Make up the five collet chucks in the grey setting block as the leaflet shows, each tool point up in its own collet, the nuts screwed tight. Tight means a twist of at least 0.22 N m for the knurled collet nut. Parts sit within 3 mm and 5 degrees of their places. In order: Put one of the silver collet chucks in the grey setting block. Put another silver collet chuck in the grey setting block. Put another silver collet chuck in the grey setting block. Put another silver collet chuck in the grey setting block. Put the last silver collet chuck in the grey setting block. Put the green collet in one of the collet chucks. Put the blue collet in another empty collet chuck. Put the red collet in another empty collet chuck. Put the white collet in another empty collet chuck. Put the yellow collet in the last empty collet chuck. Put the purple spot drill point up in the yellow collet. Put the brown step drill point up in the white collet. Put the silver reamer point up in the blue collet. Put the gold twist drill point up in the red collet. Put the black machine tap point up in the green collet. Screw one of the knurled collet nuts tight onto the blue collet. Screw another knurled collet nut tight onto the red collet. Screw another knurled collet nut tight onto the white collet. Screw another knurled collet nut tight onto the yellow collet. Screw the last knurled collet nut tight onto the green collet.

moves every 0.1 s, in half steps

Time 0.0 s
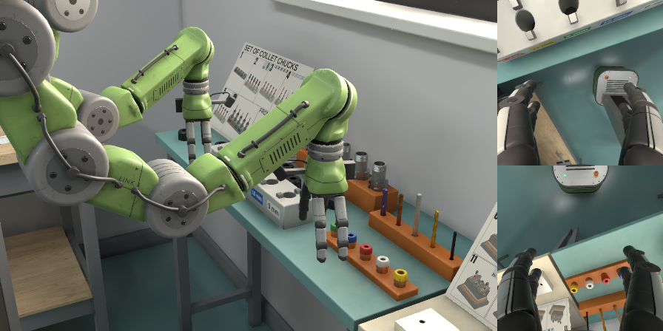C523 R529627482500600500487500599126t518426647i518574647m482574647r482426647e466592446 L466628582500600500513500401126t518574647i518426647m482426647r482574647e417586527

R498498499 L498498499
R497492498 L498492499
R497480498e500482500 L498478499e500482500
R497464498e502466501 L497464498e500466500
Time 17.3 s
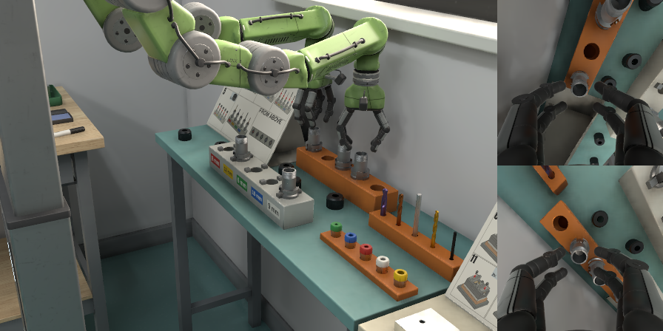C523 R564623581500600500402500519042t518471646i518529646m482529646r482471646e501565536 L540623629500600500432500427042t519528646i518471646m482471647r482529646e466556606

hold
R500500500 L498500499
L498500499
R498498499
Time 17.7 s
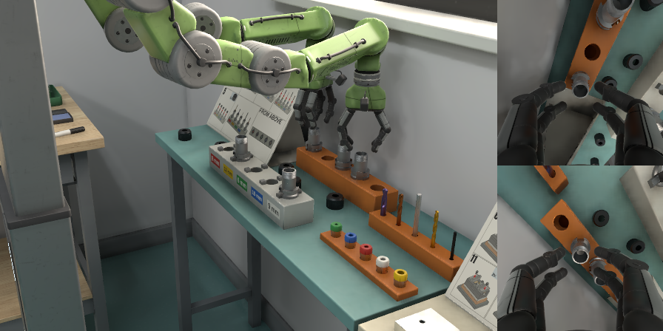C523 R565623582500600500402500519042t518471646i518529646m482529646r482471646e501565536 L541624629500600500432500427042t519528646i518471646m482471647r482529646e466556606

hold
hold
hold
R497512500500498500500 L498510499
R497526500500496500500 L498524499
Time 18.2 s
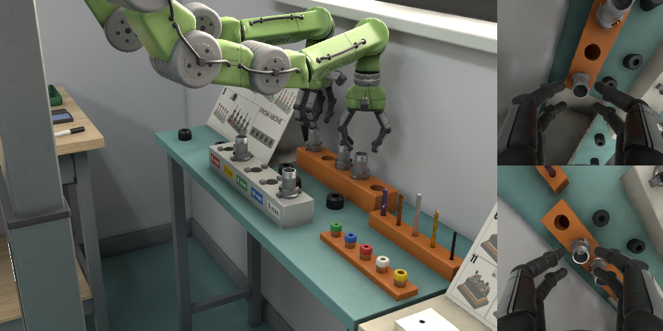C523 R565624582500600500402500519042t518471646i518529646m482529646r482471646e501565537 L541625629500600500432500427042t519528646i518471646m482471647r482529646e466556606

R496542499500492500500 L498542499
R498552499500492500500 L498550499
R498550499500494500500 L496550499
R498540499t500502500i500498500m500498500r500502500 L497540498500502497500t499498500i500502500m500503500r500497500
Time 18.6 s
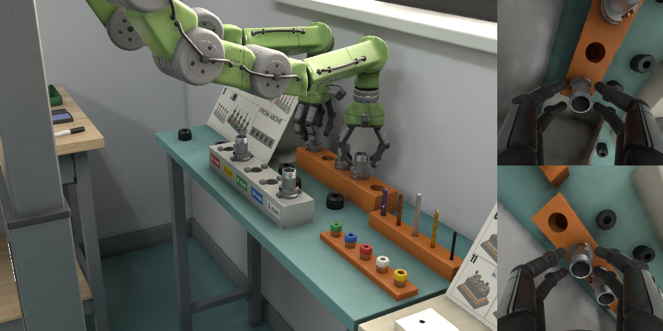C523 R565635582500600500401500514042t518471646i518529646m482529646r482471646e502567537 L541635629500600500432500427042t519528646i518471646m482471647r482529646e468559607

R497532498t500504500i500496500m500496500r500505500 L497532498t499496500i500505500m500505500r500495500
R497524498m500496500 L496524499m500505500
R497514498t500504500i500496500m500496500r500505500 L496512499t500496500i500505500m500505500r500495500
R497504498501500498500t500504500i500496500m500496500r500505500e503496502 Lt500496500i500505500m500505500r500495500e504510501
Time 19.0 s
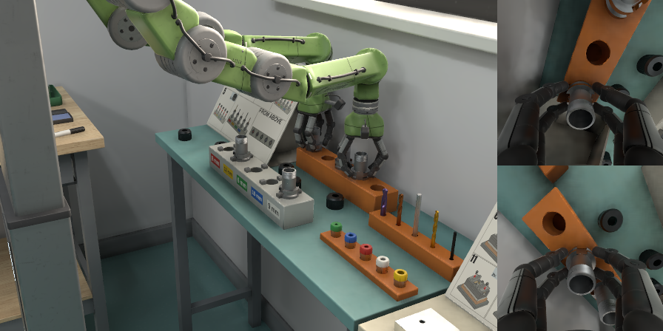C523 R565640582500600500401500513034t518475646i518526646m482525646r482476646e502569537 L541640629501600500432500427033t518524646i518475646m482476647r482524646e468561607

Rt500504500i500496500m500496500 Lt500501500m500505500r500495500
Rt500504500i500501500m500496500r500504500 Lt500501500i500501500m500501500r500499500
Rt500504499i500494498m500494498r500507498 Lt500491497i500513495m500514495r500487495
Rt500513495i500480493m500480493r500520492 Lt500482494i500524490m500524490r500476490
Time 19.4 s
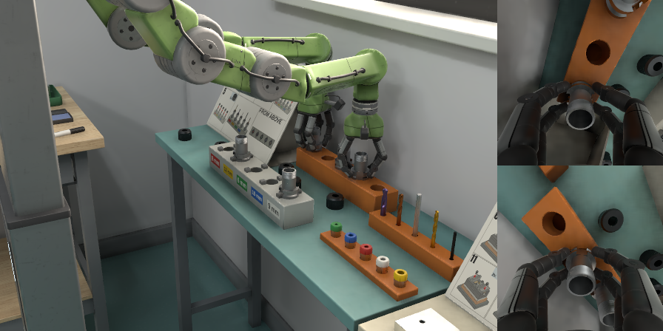C523 R565641582500600500401500513031t518478647i518525646m482523647r482478647e502568537 L541640629501600500431500427032t518525646i518477647m482478647r482523647e467563607

R496496499t500521491i500467486m500468485r500531485 Lt500482494i500525490m500525489r500474489
Rt500523490i500465484m500466484r500533484 Lr500475490
R497494498 Lm500524490
Ri500468485m500469485 L497496498
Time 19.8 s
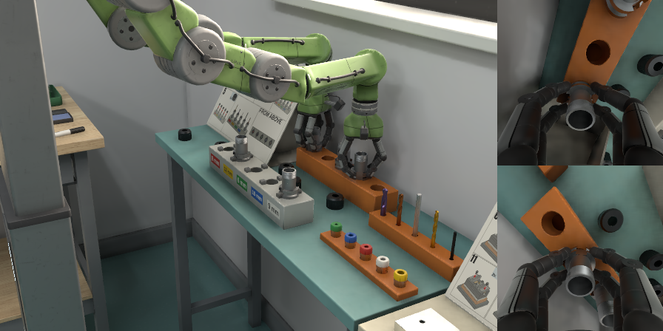C523 R565641582500600500401500513026t519480646i518522646m482520645r482480646e501569537 L541641629501600500431500427027t519522646i518479645m482480646r482521646e467563607

Rt499522490r500532484
hold
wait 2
R497486498 L497488498
R497472498 L497470498
